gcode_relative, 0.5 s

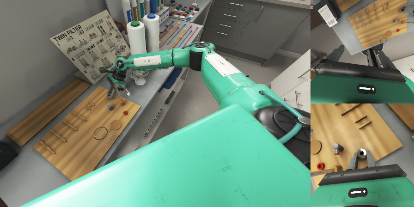R 612 27 29, -14 62 -77, 97 23 0, 26. L 403 300 384, 0 0 -100, 0 -100 0, 110. Base. Head -25 57. Camera 118 -29 585, 49 -24 -84, -43 -90 0

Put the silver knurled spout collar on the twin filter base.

T1 G91 G1 X4.7 Y-4.5 Z43.7 A-0.1 B0.1 C-12.3 S1.2
T2 G91 G1 X0.3 Y0.1 Z-0.1
